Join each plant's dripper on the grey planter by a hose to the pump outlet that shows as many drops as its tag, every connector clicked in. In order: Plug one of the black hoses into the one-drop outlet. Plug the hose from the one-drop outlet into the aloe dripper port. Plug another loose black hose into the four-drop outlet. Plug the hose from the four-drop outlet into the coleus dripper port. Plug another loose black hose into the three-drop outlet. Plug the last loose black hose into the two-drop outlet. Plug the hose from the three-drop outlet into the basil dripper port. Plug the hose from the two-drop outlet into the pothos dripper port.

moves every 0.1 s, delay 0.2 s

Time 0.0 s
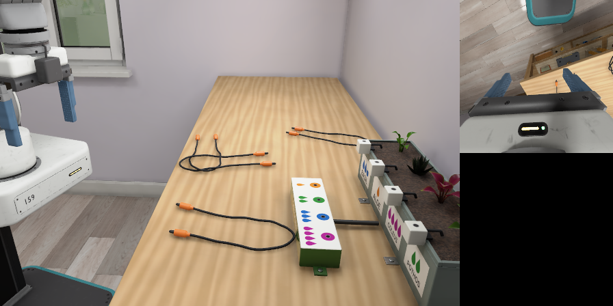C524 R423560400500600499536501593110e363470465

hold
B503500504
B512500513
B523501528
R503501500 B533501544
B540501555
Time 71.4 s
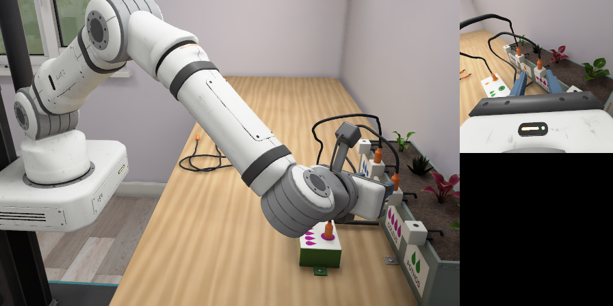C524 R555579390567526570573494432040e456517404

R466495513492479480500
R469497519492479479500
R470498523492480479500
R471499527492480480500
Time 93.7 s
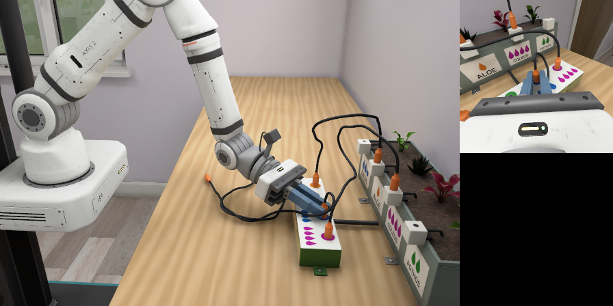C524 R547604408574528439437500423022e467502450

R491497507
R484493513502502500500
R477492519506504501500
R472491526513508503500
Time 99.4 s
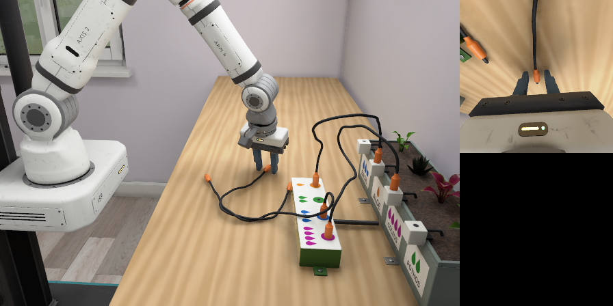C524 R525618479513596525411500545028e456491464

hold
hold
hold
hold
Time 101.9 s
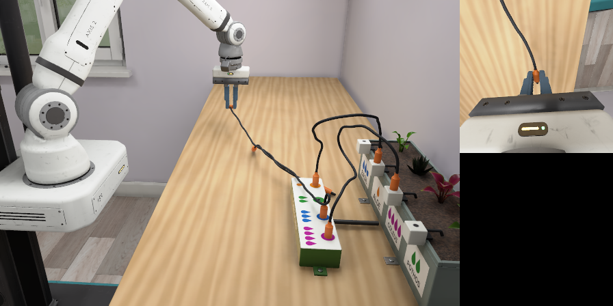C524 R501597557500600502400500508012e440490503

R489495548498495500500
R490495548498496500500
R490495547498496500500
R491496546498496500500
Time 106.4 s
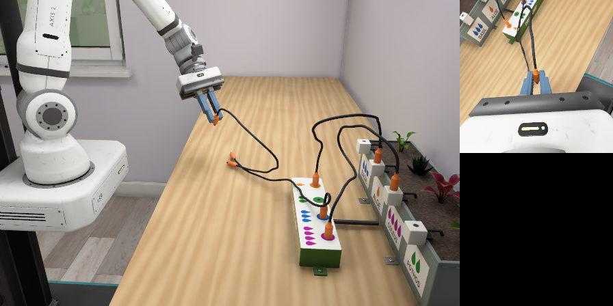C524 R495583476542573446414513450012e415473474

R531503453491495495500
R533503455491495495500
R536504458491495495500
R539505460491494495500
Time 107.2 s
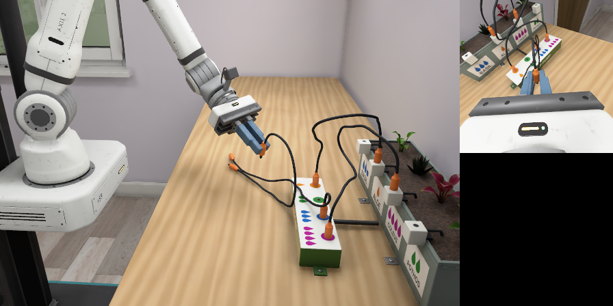C524 R524587437561550438426508433012e440481467

R543513479488492493500
R536515485490494494500
R528515490492495495500
R518512494495497497500
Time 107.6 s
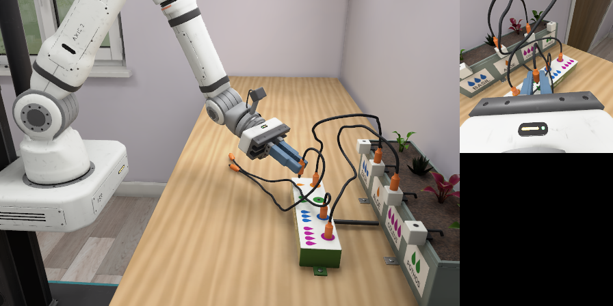C524 R542593426571533438434502425012e458492463

R509509497498498499500
R503504499
R500501500
hold
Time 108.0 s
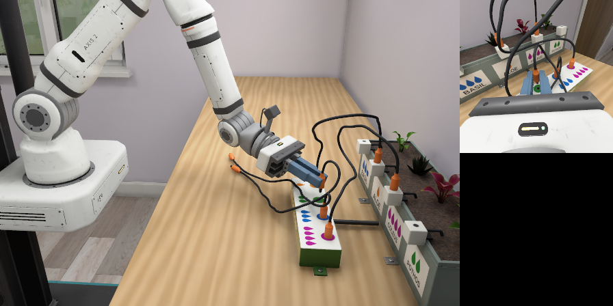C524 R549598424575527439437499422012e464497461

hold
hold
R500502500
R500504500
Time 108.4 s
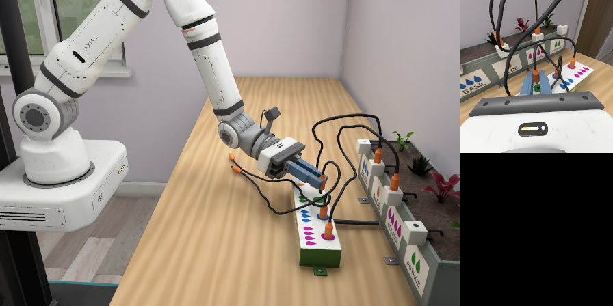C524 R548598424575527439437499422012e464498461

R499505500
R499505500
R500505500
R500505499
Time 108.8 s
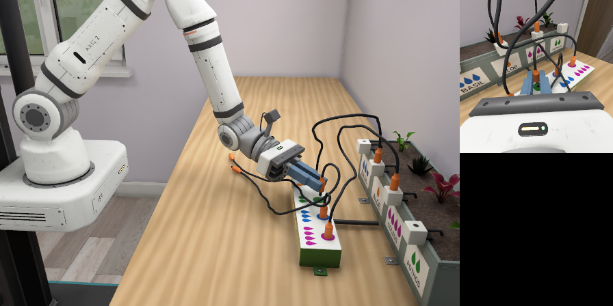C524 R548600424575527439437499422012e466499461

R500505499
R500505500
R500505500
R500507500501500501500
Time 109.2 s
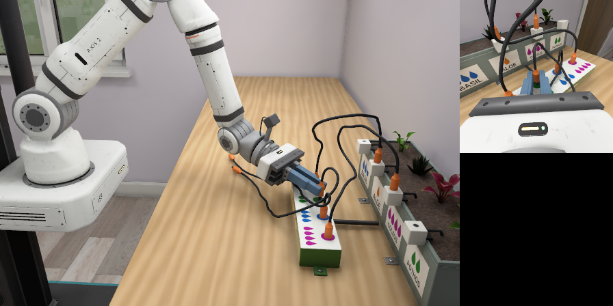C524 R548602424575527439437499422012e467500461

R501508500
hold
hold
hold
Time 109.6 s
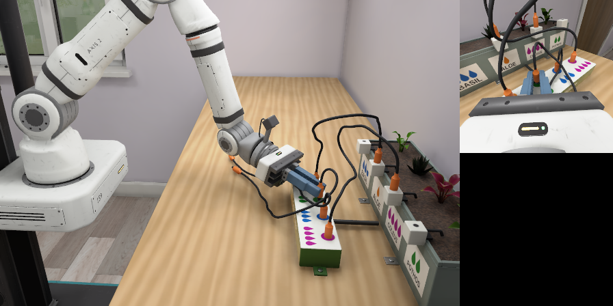C524 R548603424575527439437500423012e468501461

hold
R501505500
R501507500
R500510500501500502500
R500512500502500503500
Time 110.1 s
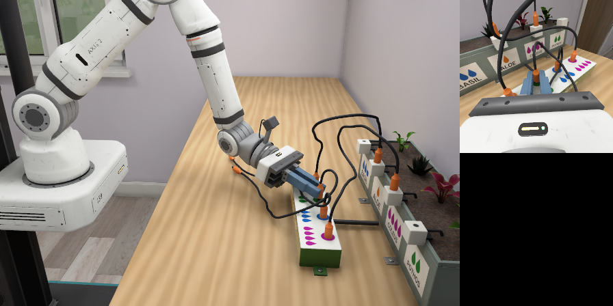C524 R548603424575526439437500423012e468501461

R500515500
R500517500
R500519500503500504500
R500521500
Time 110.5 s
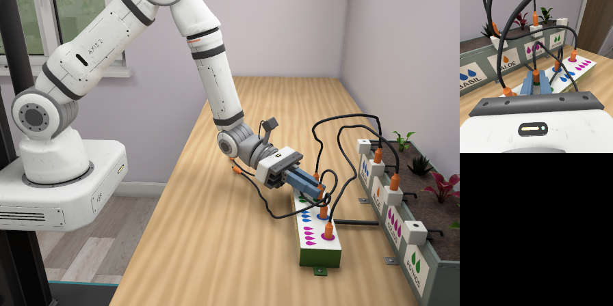C524 R548604424575525439436500423012e469502461

R500523500504499506500
R500524500
R500524500504499506500
R503502499500500500500
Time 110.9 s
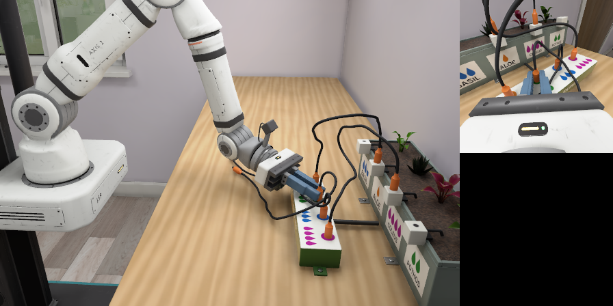C524 R548605424575526439437500423012e470503461

hold
hold
hold
hold
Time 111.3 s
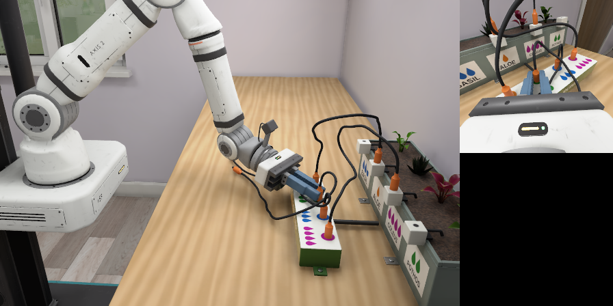C524 R548605424575525438436500423012e470503461

hold
R502500500
R501497500
hold
hold
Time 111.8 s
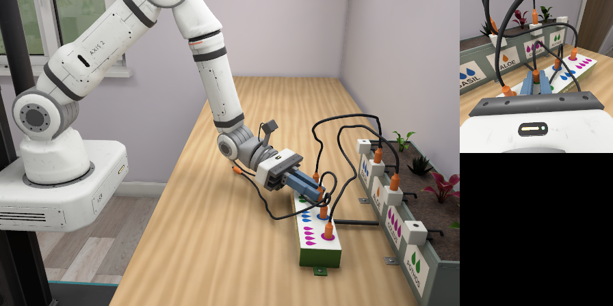C524 R548605424574526439436500423012e469503461

R501497500500500500528
R501498500
hold
hold
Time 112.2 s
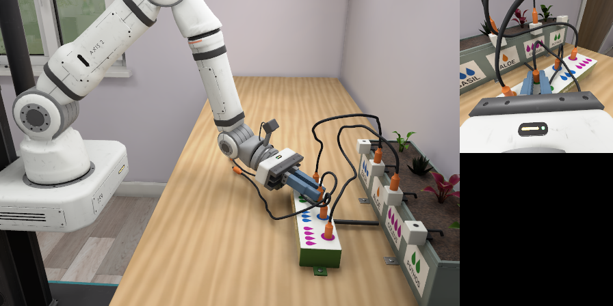C524 R548604424574527439436500423017e469502461

R496499503
R491497506
R482494511500501500500
R474492516502502502500
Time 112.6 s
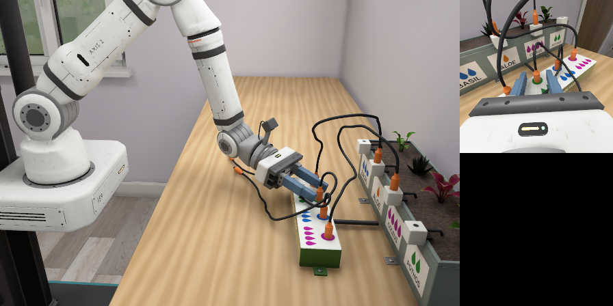C524 R546604425574526439436500423040e468501462

R464490522505506506500
R456488527508509510500
R451489531510510512500
R448490533512511513500
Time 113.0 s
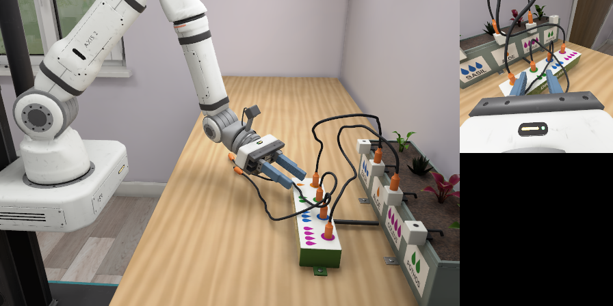C524 R532599435567536435431500428040e457491469

R448492536514512515500
R450493539516511515500
R452494543518511516500
R455496545520511516500
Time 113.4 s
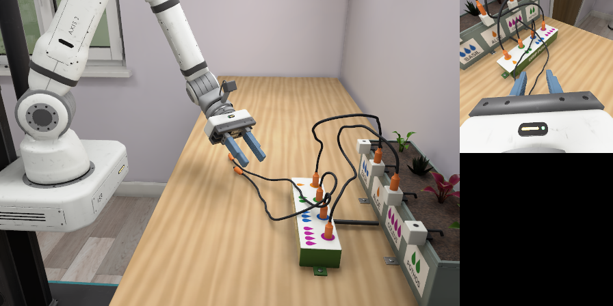C524 R510595450547561436420498440040e436479475

R463499547523511516500
R471501548524510516500
R482504548525509515500
R491508545526508514500
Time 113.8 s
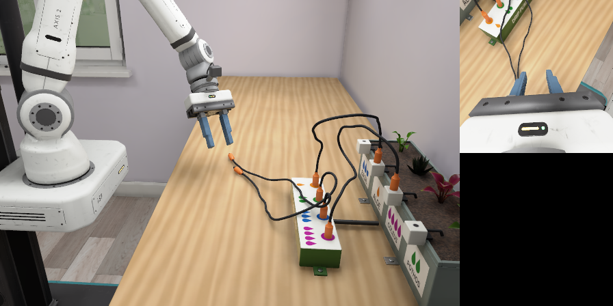C524 R493594470521586454412495452040e422474474

R502512541528508512500
R511515537528508510500
R517518531527507509500
R520521525526506507500
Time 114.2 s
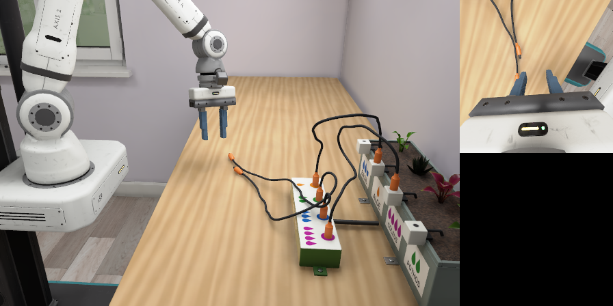C524 R492599488500599490408496461040e427476473

R520521518522506505500
R517520512517505503500
R511517506510503501500
R505513502505502500500
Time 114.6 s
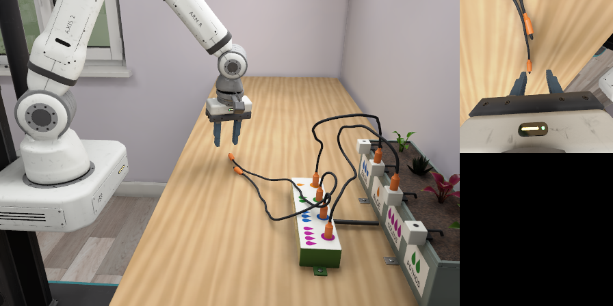C524 R500608496492597522405500468040e442482472

hold
R500502500
hold
hold
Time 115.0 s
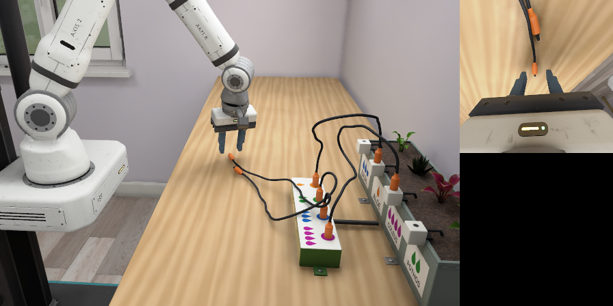C524 R501611497493596526405501470040e445484471

R500500500500500500492
R501502500500501500500
R501504501500503501500
R501505501500503501500
R501505501500503500500
R501505500500503500500
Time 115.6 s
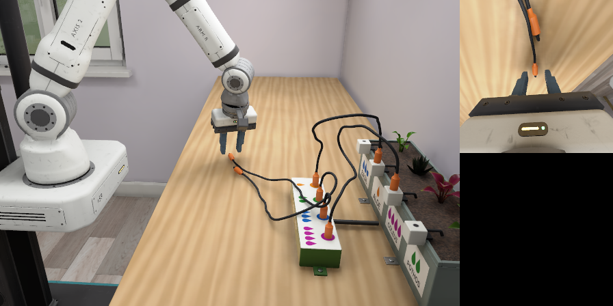C524 R501613497492596526404500472032e447484472

R501506500500502500500
R501506501500502500500
R500505501
R500505500
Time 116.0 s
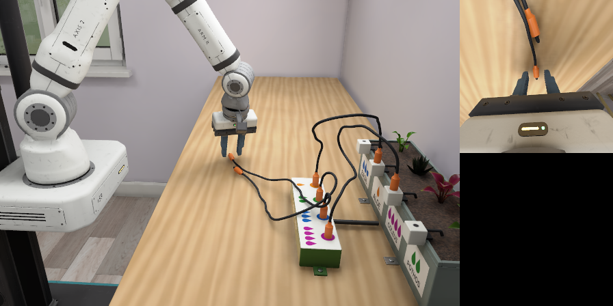C524 R502615497493596526403500476032e448486472

R500505500
R500504500
R499503500
R500502500
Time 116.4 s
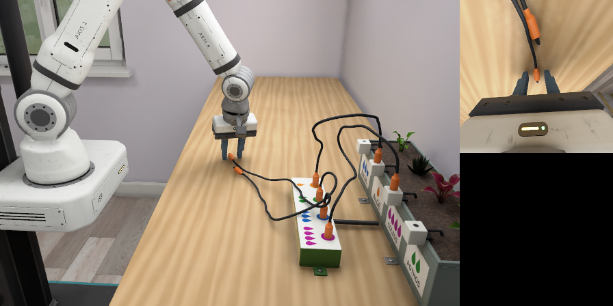C524 R502617497494596527403500477032e450486472

R500502500
R500500500
hold
hold
hold
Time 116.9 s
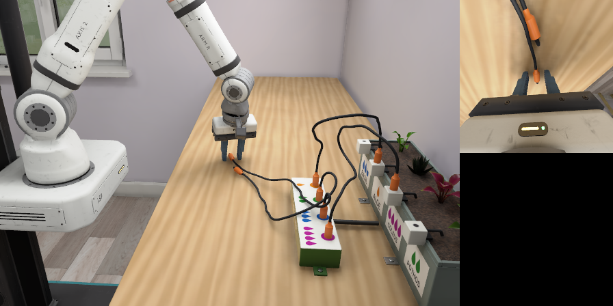C524 R502618497494596527403500476032e450487472

hold
hold
R500500500500501500468
hold
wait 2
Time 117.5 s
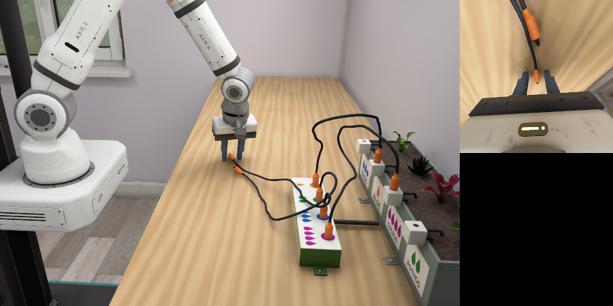C524 R502618497494596527403500477025e450487472

hold
hold
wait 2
R501496499499499500500
R503491498498499500500
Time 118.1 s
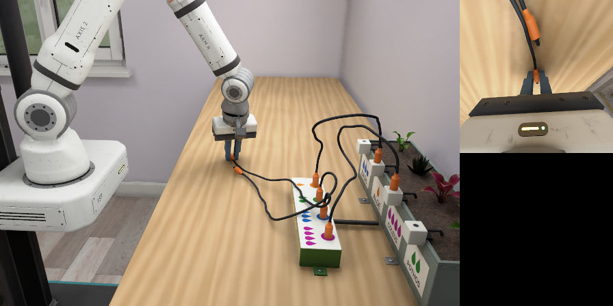C524 R502618497494596527403500477012e450487472

R506484496496499498500
R510480494492499496500
R515478492488498495500
R519478491485497494500
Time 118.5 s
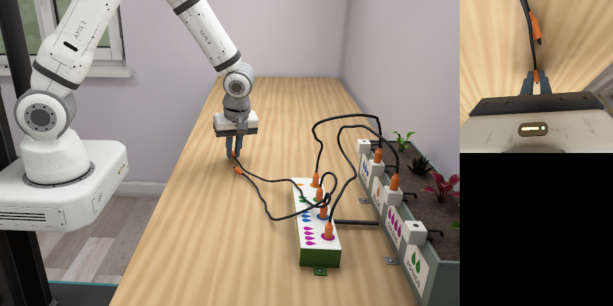C524 R504613496495597522403501476012e446484473

R523476488484497493500
R526476486483497492500
R530476484482496492500
R534476483482496493500
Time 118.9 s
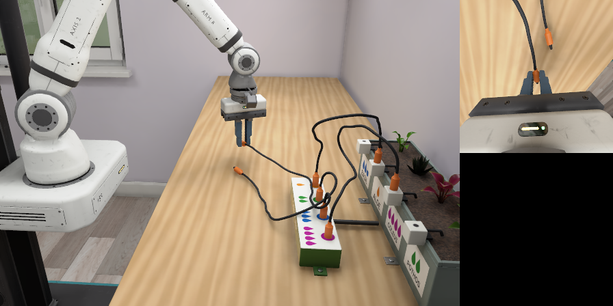C524 R513603491504600500404504472012e442482475

R536477482483497493500
R537478481483497492500
R539478480482496492500
R540479480482496492500
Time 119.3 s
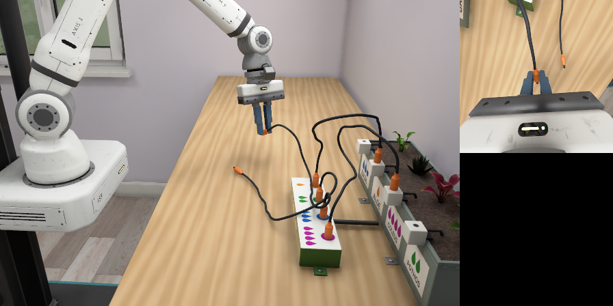C524 R528592484516595475406506465012e444484478

R540481480482496492500
R540482480483496492500
R539484480483497492500
R538486480482497492500
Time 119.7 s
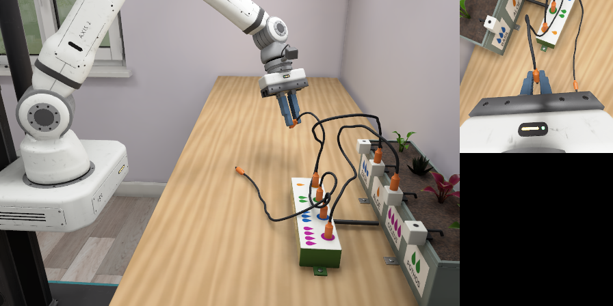C524 R545583475529583452409507458012e451489480

R537488481482496492500
R535491482483496492500
R532493482483496492500
R528495483482496493500
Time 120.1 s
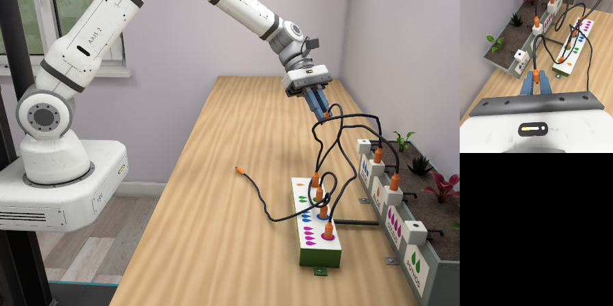C524 R562577467540564435412506452012e460496482

R524498485483497493500
R520500487484497493500
R516503490486497494500
R512504492489497495500
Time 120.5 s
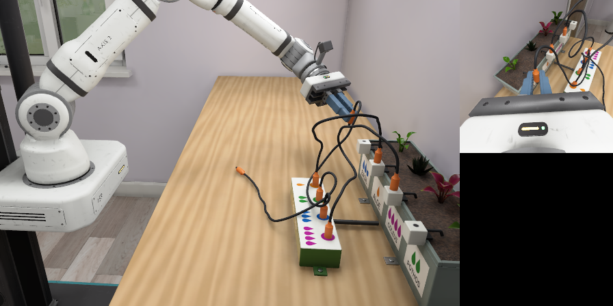C524 R574576460549541423415502447012e468504483

R508506494493498497500
R505506495497499498500
R502503497499500499500
R500501499
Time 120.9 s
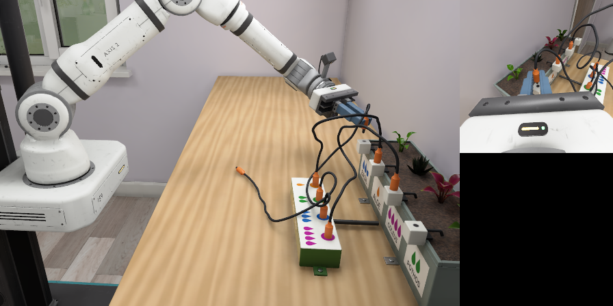C524 R578578457554527420417500444012e472509484

hold
hold
R500501500
R499502500
R499504500
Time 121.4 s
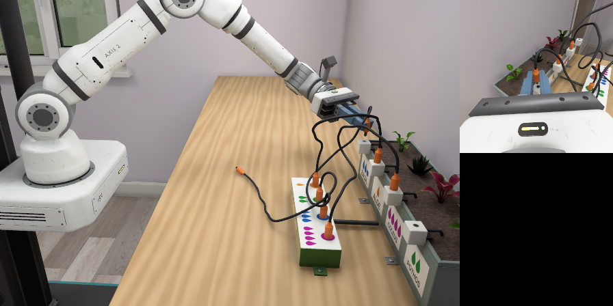C524 R579579456554527420417500444012e473510483

R499504499
R500504499
R500504500
R500505500
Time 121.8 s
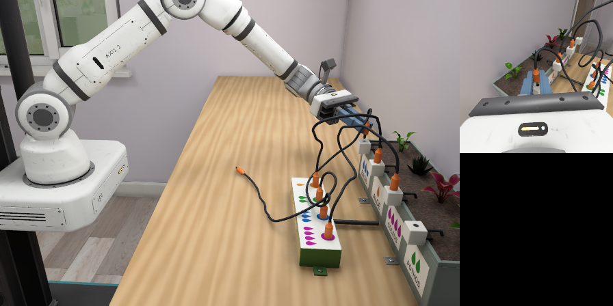C524 R579581456554527420417500444012e473510484

R499505500
R499505500
R500506500501500501500
R500507500
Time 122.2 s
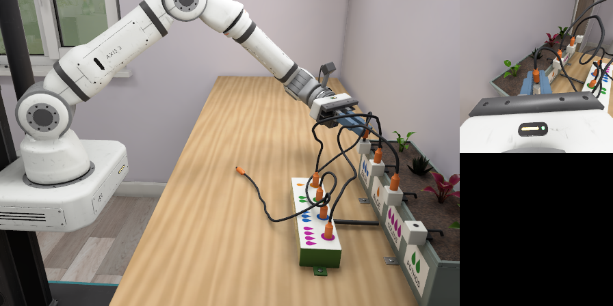C524 R578582456554526420417500444012e474511484

R500508500
hold
hold
hold
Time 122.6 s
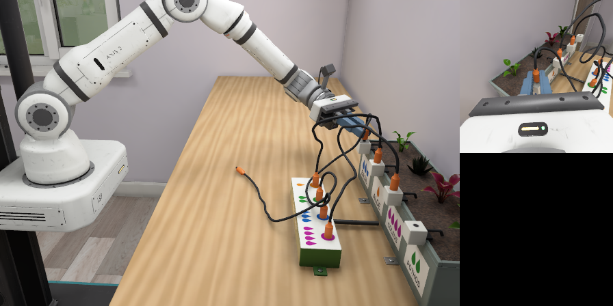C524 R578583456554526420417500444012e474512484

R500507500
R500509500502500502500
R500512500
R500514500
R500516500502500503500
R500518500
R500520500504500504500
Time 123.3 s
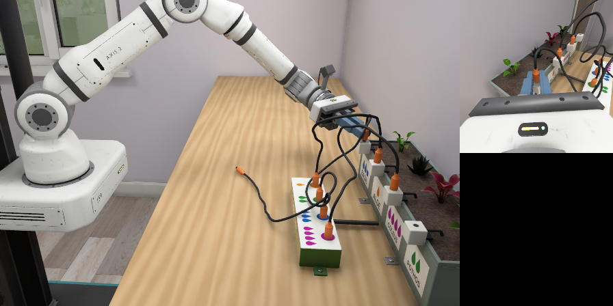C524 R578584456554526420417501444012e475513484

R500522500
R500521501
R500524501504500504500
R500527501
